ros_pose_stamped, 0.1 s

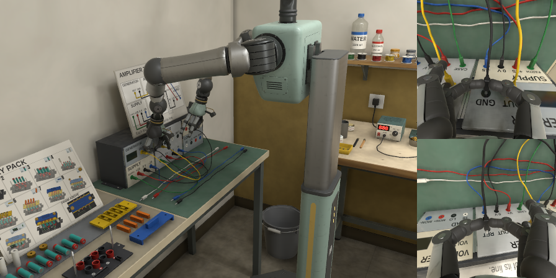R 552 -118 165, 24 13 -96, -2 99 13, 5, tips 0 -13 129, 23 77 145, 0 10 130, -23 77 146. L 625 117 131, 23 -6 -97, 12 99 -4, 6, tips 0 13 129, 23 -77 145, 0 -10 129, -23 -78 145. Base. Camera -407 1434 815, 46 -81 -36, -88 -48 -3
right_pose: {position: {x: 0.5519, y: -0.1178, z: 0.1652}, orientation: {x: -0.003, y: 0.991, z: 0.066, w: 0.120}}
right_gripper: {position: 0.0055}
right_thumb: {thumb_x: 0.0000, thumb_y: -0.0128, thumb_z: 0.1288}
right_index: {index_x: 0.0230, index_y: 0.0769, index_z: 0.1452}
right_middle: {middle_x: 0.0000, middle_y: 0.0104, middle_z: 0.1297}
right_ring: {ring_x: -0.0230, ring_y: 0.0769, ring_z: 0.1457}
left_pose: {position: {x: 0.6250, y: 0.1168, z: 0.1307}, orientation: {x: 0.060, y: 0.991, z: -0.025, w: 0.119}}
left_gripper: {position: 0.0055}
left_thumb: {thumb_x: 0.0000, thumb_y: 0.0128, thumb_z: 0.1289}
left_index: {index_x: 0.0230, index_y: -0.0773, index_z: 0.1452}
left_middle: {middle_x: 0.0000, middle_y: -0.0105, middle_z: 0.1293}
left_ring: {ring_x: -0.0230, ring_y: -0.0780, ring_z: 0.1449}
base: {forward: 0.0000, left: 0.0000, turn_left: 0.000}

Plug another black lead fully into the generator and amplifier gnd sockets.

right_pose: {position: {x: 0.5522, y: -0.1178, z: 0.1650}, orientation: {x: -0.003, y: 0.991, z: 0.066, w: 0.120}}
right_gripper: {position: 0.0000}
right_thumb: {thumb_x: 0.0000, thumb_y: -0.0046, thumb_z: 0.1236}
right_index: {index_x: 0.0230, index_y: 0.0770, index_z: 0.1451}
right_middle: {middle_x: 0.0000, middle_y: -0.0025, middle_z: 0.1225}
right_ring: {ring_x: -0.0230, ring_y: 0.0768, ring_z: 0.1458}
left_pose: {position: {x: 0.6319, y: 0.1167, z: 0.1319}, orientation: {x: 0.058, y: 0.991, z: -0.024, w: 0.120}}
left_gripper: {position: 0.0000}
left_thumb: {thumb_x: 0.0000, thumb_y: -0.0022, thumb_z: 0.1189}
left_index: {index_x: 0.0230, index_y: -0.0777, index_z: 0.1452}
left_middle: {middle_x: 0.0000, middle_y: 0.0105, middle_z: 0.1153}
left_ring: {ring_x: -0.0230, ring_y: -0.0780, ring_z: 0.1452}
